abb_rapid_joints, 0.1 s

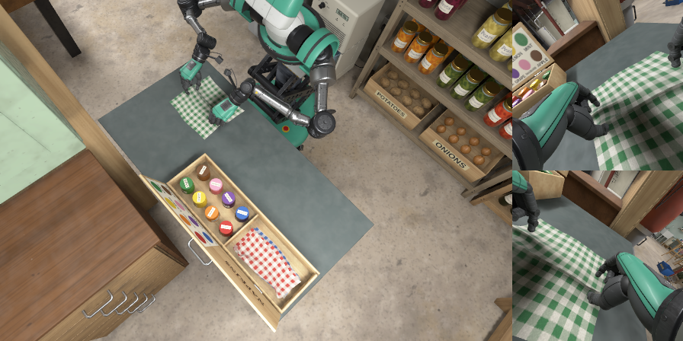R joints 74 51 -55 131 37 -83 68, 536 -103 20, 18 14 -97, 98 1 18, 21, tips 15 21 124, 15 72 125, 6 43 74, -10 40 66, -22 39 60. L joints 85 50 -66 126 41 -78 70, 554 82 21, 16 -15 -98, -98 5 -17, 26, tips 15 -17 125, 15 -72 126, 7 -44 74, -10 -40 66, -21 -39 59. Torso joints 112. Base. Camera 974 692 1264, -29 -24 -93, -73 68 5
T_ROB_R: MoveAbsJ [73.7,51.4,-55.1,131.3,36.9,-83.4,68.4], vmax, fine, tool0;
T_ROB_R: g_MoveTo 21.2;
T_ROB_R: Set_thumb [15.0,21.4,124.3];
T_ROB_R: Set_index [15.1,71.9,125.1];
T_ROB_R: Set_middle [6.4,43.3,73.9];
T_ROB_R: Set_ring [-9.5,40.2,65.7];
T_ROB_R: Set_little [-21.7,38.8,59.7];
T_ROB_L: MoveAbsJ [85.1,49.8,-66.1,125.9,40.9,-78.4,70.5], vmax, fine, tool0;
T_ROB_L: g_MoveTo 26.0;
T_ROB_L: Set_thumb [14.8,-16.6,124.9];
T_ROB_L: Set_index [15.1,-71.6,125.5];
T_ROB_L: Set_middle [6.5,-43.6,74.4];
T_ROB_L: Set_ring [-9.7,-40.1,66.0];
T_ROB_L: Set_little [-21.4,-39.5,59.1];
Set_torso [112.5];
Set_base [0.0,0.0,0.0];

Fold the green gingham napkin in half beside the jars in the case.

T_ROB_R: MoveAbsJ [73.7,51.3,-55.1,131.2,36.8,-83.4,68.4], vmax, fine, tool0;
T_ROB_R: g_MoveTo 23.2;
T_ROB_R: Set_thumb [15.4,19.4,124.5];
T_ROB_R: Set_index [15.0,72.0,125.0];
T_ROB_R: Set_middle [6.3,43.3,73.9];
T_ROB_R: Set_ring [-9.5,40.3,65.7];
T_ROB_R: Set_little [-21.5,39.2,59.3];
T_ROB_L: MoveAbsJ [84.9,49.9,-66.3,125.7,40.1,-78.1,70.6], vmax, fine, tool0;
T_ROB_L: g_MoveTo 17.8;
T_ROB_L: Set_thumb [14.8,-25.5,123.9];
T_ROB_L: Set_index [15.0,-71.5,125.5];
T_ROB_L: Set_middle [6.4,-43.6,73.7];
T_ROB_L: Set_ring [-9.8,-40.2,65.3];
T_ROB_L: Set_little [-21.2,-39.5,59.1];
Set_base [0.1,0.0,0.0];
